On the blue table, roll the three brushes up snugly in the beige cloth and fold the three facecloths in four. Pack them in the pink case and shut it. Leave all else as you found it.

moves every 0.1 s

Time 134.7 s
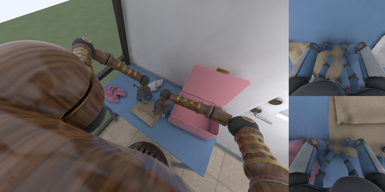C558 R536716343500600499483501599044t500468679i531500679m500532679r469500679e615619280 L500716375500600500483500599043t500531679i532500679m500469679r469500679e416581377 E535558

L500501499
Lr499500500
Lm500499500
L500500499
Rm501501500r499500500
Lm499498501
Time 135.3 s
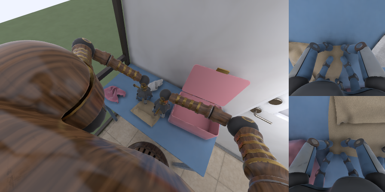C558 R536716343500600499483501599044t500468679i531500679m500531679r469500679e614619280 L500716376500600500483500599043t500531679i531500678m500469678r469500678e417582378 E535558

Rt500503500i498500500m500498500r502500500 Lt500498501i498500501m500501501r501500501
Rt500505500i495500500m500496500r504500500 L500500498t500495500i496500500m500504500r504500500
R498500498t500505500 L500500497t500495500i495500500m500504500
Rt500505500i495500500m500496500r504500500 L500500496t500494500i495500500m500505500r505500500
R498500498t500505500i495500500m500496500r504500500 L500500496t500495500i496500500m500504500r504500500
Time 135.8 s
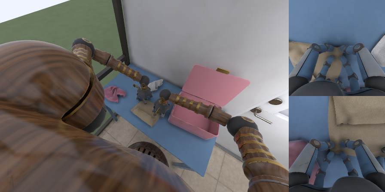C558 R535716343500600499483501599034t500474679i527500679m500528678r472500678e614619280 L500716375500600500483500599033t500526679i526500678m500473679r473500679e417582378 E535558

R498500498t500505500i495500500m500496500r504500500 Lt500495500i496500500m500504500r504500500
R498500498t500505500i495500500m500496500r504500500 L500500497t500495500i496500500m500504500r505500500
R498500498t500505500i495500500m500496500r504500500 L501500496t500495500i496500500m500504500
R498500498t500505500i495500500m500496500r504500500 Lt500495500i496500500m500504500r505500500
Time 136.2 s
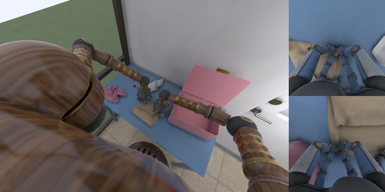C558 R534716343500600499483501599023t500481679i521500679m500523679r477500679e614620280 L500716374500600501483499599022t500519679i521500678m500477679r478500679e417582378 E535558

R498500498t500505500i495500500m500495500r504500500 L500500497t500495500i496500500m500504500r505500500
Rt500505500i495500500m500495500r504500500 L500500496t500495500i496500500m500504500r505500500
R499500499t500505500i495500500m500495500r504500500 L500500496t500495500i496500500m500505500r505500500
R498500499t500505500i495500500m500495500r505500500 L500500496t500495500i496500500m500505500r505500500
